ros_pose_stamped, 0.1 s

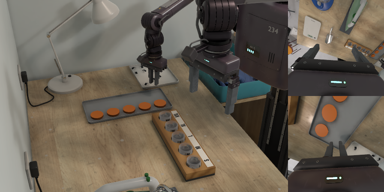R 220 -485 888, 0 0 -100, 30 -96 0, 19. L 557 179 1269, 0 0 -100, 0 -100 0, 110. Base. Camera 1148 722 1774, -49 -68 -53, -81 59 -1
right_pose: {position: {x: 0.2196, y: -0.4849, z: 0.8877}, orientation: {x: -0.989, y: -0.150, z: -0.003, w: 0.001}}
right_gripper: {position: 0.0186}
left_pose: {position: {x: 0.5574, y: 0.1787, z: 1.2692}, orientation: {x: 1.000, y: 0.000, z: 0.001, w: 0.000}}
left_gripper: {position: 0.1100}
base: {forward: 0.0000, left: 0.0000, turn_left: 0.000}

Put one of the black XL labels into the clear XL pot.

right_pose: {position: {x: 0.1997, y: -0.5346, z: 0.8872}, orientation: {x: -0.992, y: -0.126, z: 0.002, w: -0.001}}
left_pose: {position: {x: 0.5575, y: 0.1785, z: 1.2691}, orientation: {x: 1.000, y: 0.000, z: 0.001, w: 0.000}}
